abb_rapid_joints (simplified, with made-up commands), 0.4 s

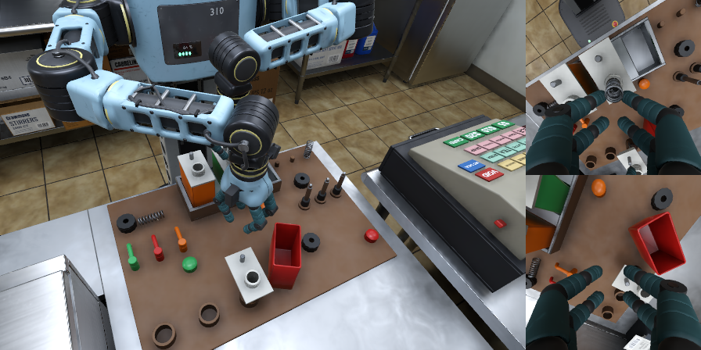R joints 96 19 -90 68 94 -94 20, 560 -86 187, 0 0 -100, 87 49 0, 24, tips 19 -20 131, 19 20 131, -19 20 131, -19 -20 131. L joints 107 9 -96 92 -71 87 141, 400 -42 200, -4 2 -100, 50 86 0, 15, tips 19 16 131, 19 -15 131, -19 -13 130, -19 13 130. Torso joints 689. Base. Camera 862 -257 703, -55 36 -75, 46 88 9
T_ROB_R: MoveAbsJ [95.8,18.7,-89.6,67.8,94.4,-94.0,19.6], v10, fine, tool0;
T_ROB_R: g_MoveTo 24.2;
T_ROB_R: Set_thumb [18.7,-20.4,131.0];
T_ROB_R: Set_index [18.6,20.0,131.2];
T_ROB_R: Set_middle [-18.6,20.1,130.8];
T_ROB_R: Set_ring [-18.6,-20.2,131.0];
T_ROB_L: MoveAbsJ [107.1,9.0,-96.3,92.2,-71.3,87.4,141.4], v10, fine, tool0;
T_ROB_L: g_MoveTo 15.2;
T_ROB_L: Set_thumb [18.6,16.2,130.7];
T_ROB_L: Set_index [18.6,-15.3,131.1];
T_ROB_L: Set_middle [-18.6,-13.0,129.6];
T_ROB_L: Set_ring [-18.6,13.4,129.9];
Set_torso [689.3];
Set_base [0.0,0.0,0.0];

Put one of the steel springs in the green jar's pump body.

T_ROB_R: MoveAbsJ [95.5,24.7,-88.2,75.1,95.4,-92.9,30.2], v80, fine, tool0;
T_ROB_R: g_MoveTo 26.2;
T_ROB_R: Set_thumb [18.7,-21.4,131.0];
T_ROB_R: Set_index [18.6,22.0,131.2];
T_ROB_R: Set_middle [-18.6,22.1,130.9];
T_ROB_R: Set_ring [-18.6,-22.2,131.0];
T_ROB_L: MoveAbsJ [106.5,7.6,-96.6,89.8,-70.3,88.7,140.2], v30, fine, tool0;
T_ROB_L: g_MoveTo 0.2;
T_ROB_L: Set_thumb [18.6,13.9,130.1];
T_ROB_L: Set_index [18.6,-11.5,130.0];
T_ROB_L: Set_middle [-18.6,-13.2,129.6];
T_ROB_L: Set_ring [-18.6,14.1,129.8];
Set_base [0.0,-0.1,0.0];
